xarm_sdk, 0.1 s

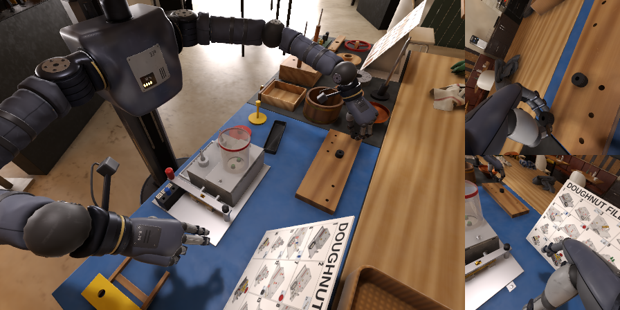R 539 -309 167, -16 26 -95, 87 50 -1, 96, tips 16 -10 124, 24 103 125, 6 103 126, -10 40 66, -21 39 59. L 742 345 64, 11 22 -97, -90 44 -1, 18, tips 15 -31 124, 24 -64 125, 6 -64 124, -10 -40 59, -21 -41 53. Base. Camera 762 -371 625, -43 50 -75, 80 60 -5
right.set_servo_cartesian([539.5, -309.4, 167.3, -179.7, -18.0, 120.0])
right.set_gripper_position(850)
right.move_thumb(15.6, -9.6, 123.5)
right.move_index(23.7, 103.4, 125.1)
right.move_middle(6.2, 103.5, 125.7)
right.move_ring(-10.0, 39.9, 65.8)
right.move_little(-21.1, 39.4, 59.4)
left.set_servo_cartesian([742.3, 344.7, 63.7, -179.7, 14.1, -116.2])
left.set_gripper_position(159)
left.move_thumb(14.7, -31.0, 124.1)
left.move_index(23.8, -64.3, 125.2)
left.move_middle(6.4, -63.7, 124.3)
left.move_ring(-9.7, -40.1, 59.4)
left.move_little(-21.3, -40.6, 53.4)
base.move(0.0, 0.0, 0.0)

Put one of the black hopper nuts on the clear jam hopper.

right.set_servo_cartesian([539.5, -309.4, 167.4, -179.7, -18.0, 120.0])
right.move_thumb(15.5, -9.7, 123.5)
right.move_index(23.7, 104.6, 124.7)
right.move_middle(6.2, 103.5, 125.6)
right.move_ring(-10.1, 40.3, 65.6)
right.move_little(-21.6, 39.4, 58.8)
left.set_servo_cartesian([754.9, 322.2, 89.5, -179.7, 14.1, -116.2])
left.set_gripper_position(26)
left.move_thumb(16.5, -42.4, 120.9)
left.move_index(23.2, -58.2, 123.1)
left.move_middle(5.5, -59.7, 123.2)
left.move_ring(-9.8, -41.2, 57.1)
left.move_little(-21.3, -41.6, 51.4)
base.move(-0.1, 0.0, 0.0)
